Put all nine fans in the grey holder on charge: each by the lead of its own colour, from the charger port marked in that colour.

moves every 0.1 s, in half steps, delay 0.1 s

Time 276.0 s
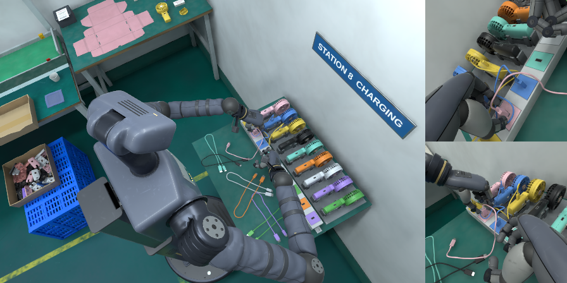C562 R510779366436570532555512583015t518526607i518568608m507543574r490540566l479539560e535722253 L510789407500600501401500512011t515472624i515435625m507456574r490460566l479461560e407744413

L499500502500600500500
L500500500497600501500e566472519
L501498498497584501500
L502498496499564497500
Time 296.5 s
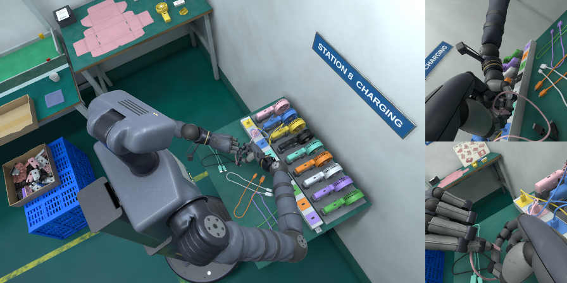C562 R489783374414551508515510598000t518537606i519553608m507545563r490543556l478542551e529734271 L487775374560579509431546555008t515470624i515437625m506456574r490460566l478461560e368734410

L500500500521530496500
L498500499520530498500
Rt502513494i503485488 L498498499520532498500
L500498500521532496500
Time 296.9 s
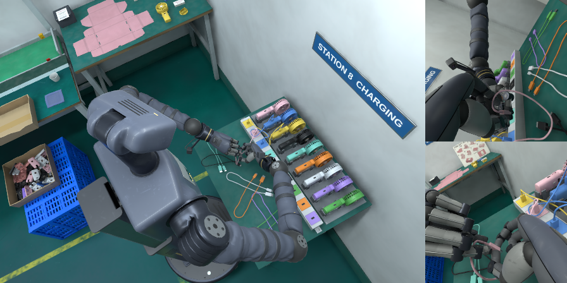C562 R489783374414551508515510598000t518537606i519553608m507545563r490543556l478542551e529734271 L487775374564576507447537577008t515470624i515437625m506456574r490460566l478461560e377724426

L500500500520530498500
L498500499520530498500
L500502500520532498500
L502504501519530497500
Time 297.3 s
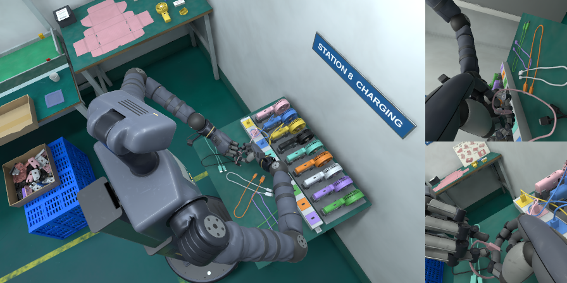C562 R489783374414551508515510598000t518537606i519553607m507545563r490543556l478542551e529734271 L487774374568574504468524592008t515470624i515437625m506456574r490460566l478461560e389712437

L504508500516524498500
L507512499512516498500
L504508500506508500500
L501502498502504501500
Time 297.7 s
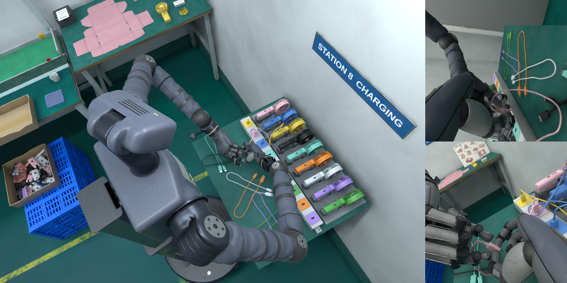C562 R489783374414551508515510598000t518537606i519553607m507545563r490543556l478542551e529734271 L488776374569572501485513598008t515470624i515437625m506456574r490460566l478461560e401703442

hold
L500500500
hold
L500500500i499499500
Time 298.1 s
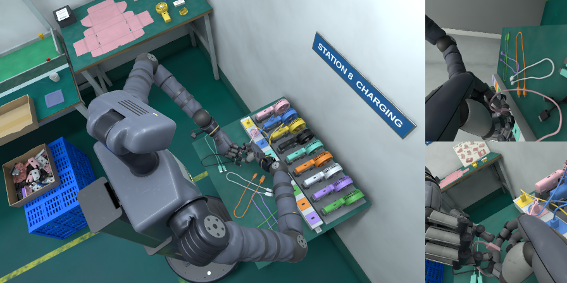C562 R489783374414551508515510598000t518537606i519553607m507545563r490543556l478542551e529734271 L488776374569572500487512598008t515470624i515437625m506456574r490460566l478461560e403702443

hold
hold
hold
Li500500501
hold
hold
hold
hold
Li500500499
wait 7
Li499499500
hold
hold
hold
Li499500501
hold
hold
hold
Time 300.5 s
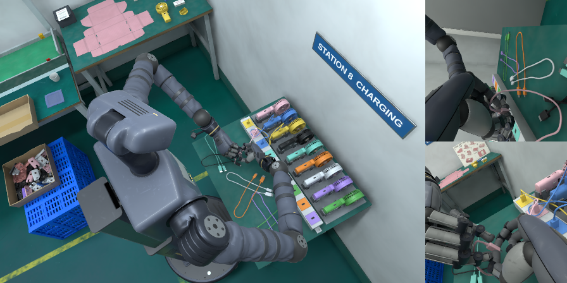C562 R489783374414551508515510598000t518537606i519553607m507545563r490543556l478542551e529734271 L488776374569572500487512598009t515470624i515436626m506456574r490460566l478461560e403702443

hold
Li500500499
L500502500497500501500
L501504503488504502500
L501504507483508504500
L501502507490506504500
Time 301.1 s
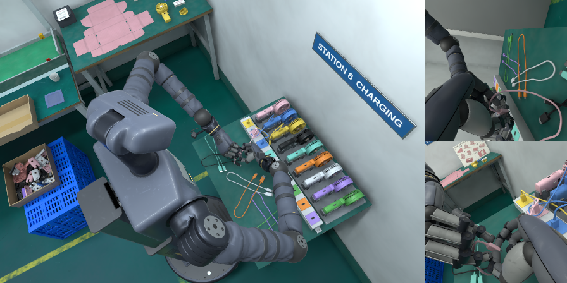C562 R489783374414551508515510598000t518537606i519553607m507545563r490543556l478542551e529734271 L488777374569573495489518598009t515470624i515436625m506456574r490460566l478461560e405700444

hold
hold
L498500499500500500500
hold
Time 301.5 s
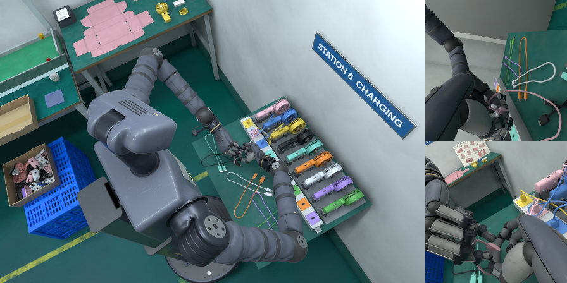C562 R489783374414551508515510598000t518537606i519553607m507545563r490543556l478542551e529734271 L488777375567573491490520597009t515470624i515436625m506456574r490460566l478461560e410696444

hold
Lt500497500i500502500
Lt500495500i500504500
Lt500495500i500505500
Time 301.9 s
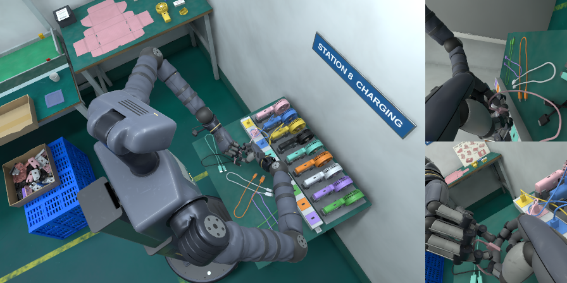C562 R489783374414551508515510598000t518537606i519553607m507545563r490543556l478542551e529734271 L488777375567573491490521597007t515468624i515436625m506456574r490460566l478461560e410696445

Lt500495500i501505500
Lt500495500i501506500
Lt500495500i501507500
Rt503513494i503485487 Lt500500499i501508499
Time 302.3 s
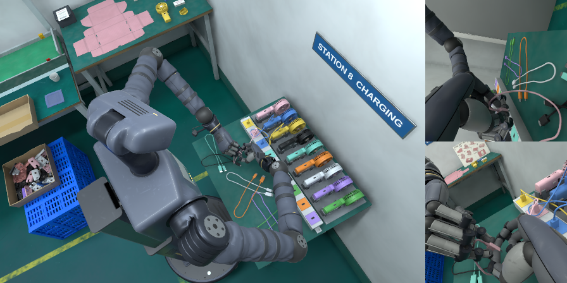C562 R489783374414551508515510598000t518537606i519553607m507545563r490543556l478542551e529734271 L488777375567573491490521597000t515464625i516440626m506456574r490460566l478461560e410696444

Li501509499
Li501509498
Li501509498
Li501505499
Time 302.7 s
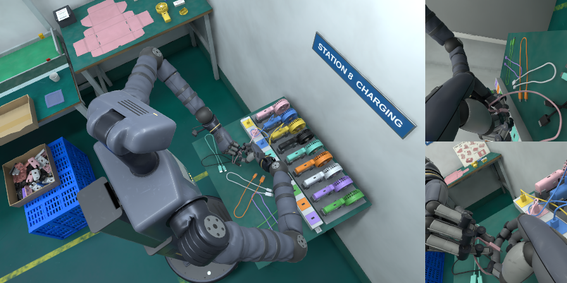C562 R489783374414551508515510598000t518537606i519553607m507545563r490543556l478542551e528734271 L488776374568573491490521597000t515465624i516445626m506456574r490460566l478461560e410696445

Lt500495499i501508498m500500499r500500499l501500499
Lt501490497i502512496m500500497r500500497l501500497
Lt501487496i502515494
Lm500500497r500500497l501500497
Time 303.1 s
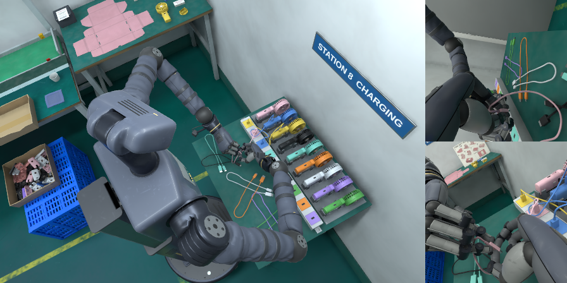C562 R489783374414551508515510598000t518537606i519553607m507545563r490543556l478542551e528734271 L488776374568573491490521597000t515464624i516447626m506456572r490460564l479461558e410696445

Lm500500497r500500497
Lm500500497r500500497l501500498
Lm500500497r500500497l500500498
hold
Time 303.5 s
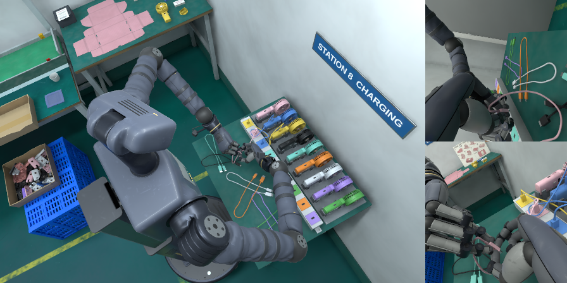C562 R489783374414551508515510598000t518537606i519553607m507545563r490543556l478542551e528734271 L488776374568573491490521597000t515464624i516447626m506456568r490460560l480461555e410696444

Lm500500497r500499497l500500498
hold
Lm500500497l500499498
hold
Lm500499498r499499499l500499499
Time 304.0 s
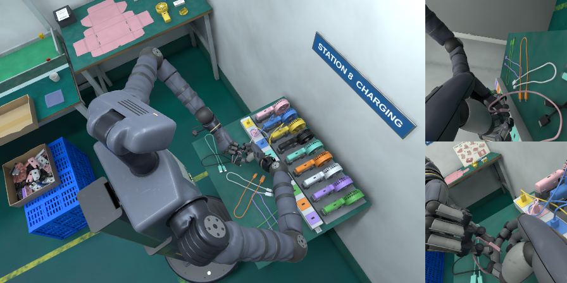C562 R489783374414551508515510598000t518537606i519553607m507545563r490543556l478542551e528734271 L488776374568573491490521597000t515464624i516447626m506456564r491459557l479460552e410696444

hold
hold
Lr500498499l500499499
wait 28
Ri503485489
hold
hold
hold
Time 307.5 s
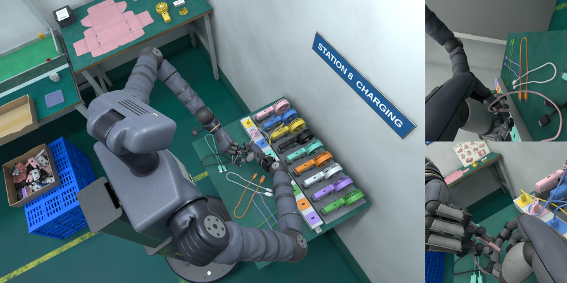C562 R489783374414551508515510598000t518537607i519553607m507545563r490543556l478542551e528734271 L488777374568573491490521597000t515464624i516447626m506455563r490457556l478459551e410696445

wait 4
Lt501490497i502511496
Lt501492498i502510497
L503506499t501493498i502509497m500500501r500501501l500500501
L504508500t500494498i501508497m500500502
Lr500501502l501500502
Lt501492499i501507498m500501502r500501502l501501502
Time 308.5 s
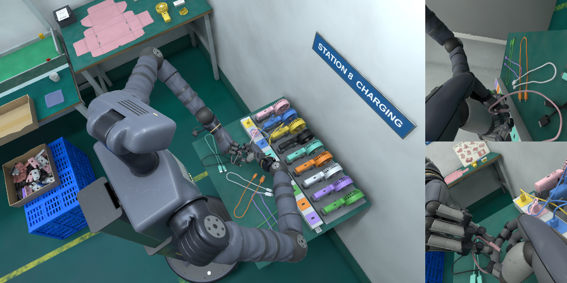C562 R489783374414551508515510598000t518537607i519553607m507545563r490543556l478542551e528734271 L489777374568573491490521597000t515466625i517449625m506455564r490457556l478459551e410696444

Li501506498m500501502r500501502l501501502
Lm500500502r500500502
Lm500500502r500500502l500500501
Lt501490497i502509497m500500502l500500501
L500502500t501485495i502513495m501500500r499500500
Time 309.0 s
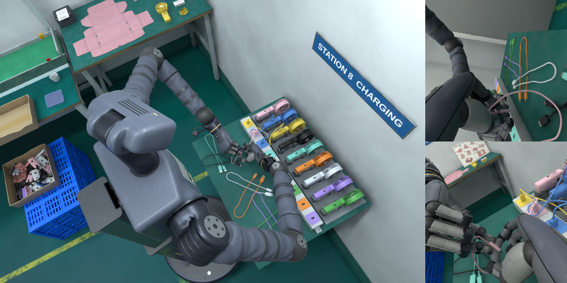C562 R490784374414551508515510598000t518537607i519553607m507545563r490543556l478542551e528734271 L489777374568573491490521597000t515466625i517449625m506456567r490458560l478460554e410696444

L500500500t501484495i502515494m500500498r500499498l500499498
L500500500t501483495m500500497
Lm500500497r500499497
Rt501515492 Li495511495l500499498
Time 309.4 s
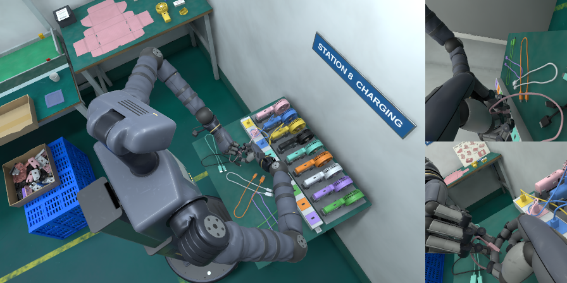C562 R489783374414551508515510598000t518536608i519553607m507545563r490543556l478542551e528734271 L489776374568573491490521597000t515467626i525453625m506456565r490458558l478459552e410696444

Lm500499498
Lr500500499
Li500511495
hold
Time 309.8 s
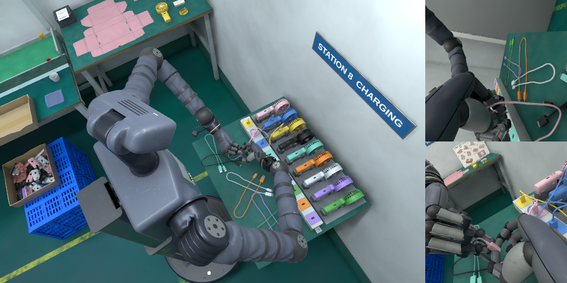C562 R490783375414551509515510598000t518537606i519553607m507545563r490543556l478542551e529734271 L488777374567574491490521597000t510463625i518453624m506455563r490457556l478458551e410696444

hold
Rt501507497i501492495
Rt500500501i500499500
Rt500498500i500501500
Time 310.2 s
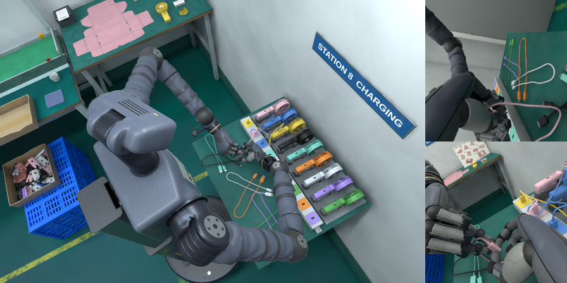C562 R490783375414550508515510598000t517537606i519553607m507545563r490543556l478542551e529734271 L488777374567574491490521597000t510463625i518453624m506455563r490457556l478458551e410696444

Rt500497500i500502500
Rt500496500i500504500
Rt500493500i499511500m500499503r500499502l500499501
Rt500492501i498513501m500499506r500497503l500500503 Lt504487496
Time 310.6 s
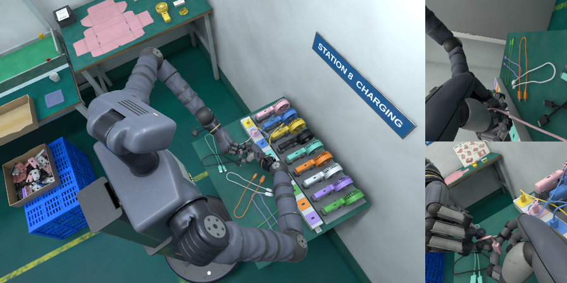C562 R489783374414551508515510598004t517532607i519556607m507545563r490543556l478542551e529734271 L488777374567574492490520597000t512462624i518454624m506455563r490457556l478458551e410696444

Rt500497500i498512501r500498506l500499504
Ri499503500m500500506r500499504l501497504 L501500498
Rt500502499i500499500m500500505l501498505 Lt504491497i501507497
R507500499i500497500m500499505r500500502 Lt504494499i500504499m500500501l501501501
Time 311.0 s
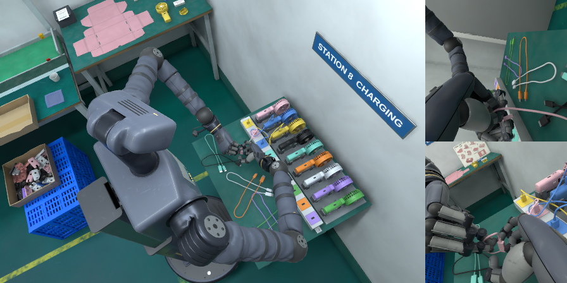C562 R489783374414551508515510598014t517528607i517568608m507544570r490540561l478539556e529734271 L489777374567573491490521597000t511461624i518454624m506455563r490457556l478458551e410696444

R520502498r500500502 Lm500501502r500500502l501501502
R535500495i500499500r500500502l500500502 Lm500501503r500501502
R544498494r500500502 Lr500501502l500501502
R554494495r500500502 L500492504t504492498
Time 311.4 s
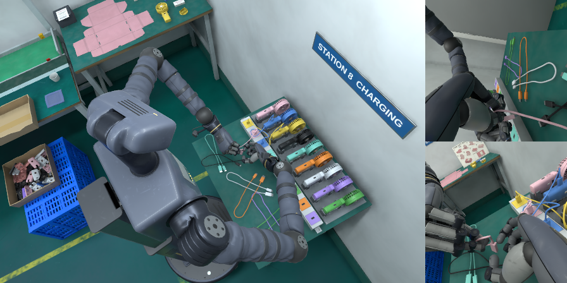C562 R494783374414551508515510598011t517529606i517566608m507543574r490540564l478539559e529733270 L489777374567573491490521597000t512462625i518454624m506456565r490458558l479459553e410696444

R561488493r500500502 L500476511m500500501
R562484491 L505466524498494504500
R558484492e516482502 L516464539498482510500
R544488494 L528468553498472514500
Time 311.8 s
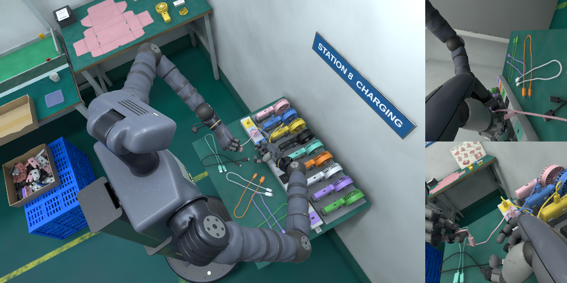C562 R508780372414551508515510598011t517529606i517566608m507543574r490540566l478539560e531731270 L490772378566575493486521597000t512462625i518454624m506456567r490458559l478460554e409691445

L536474559500468515500
L540478560499468517500
L542484561499468517500
R500500500 L544488562499468517500
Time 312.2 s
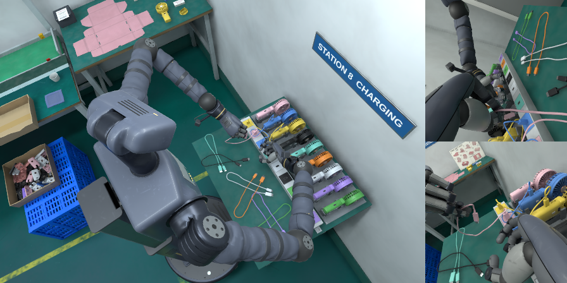C562 R512779372414551508515510598011t517529606i517566608m507543574r490540566l478539560e532729271 L497766391556582507461519590000t512462625i518454624m506456567r490458559l478460554e408686446

L545490562498468516500
L545494562500468515500
L546496561500468515500e518504499
L546498561499468517500t504491498i501505498e525504497
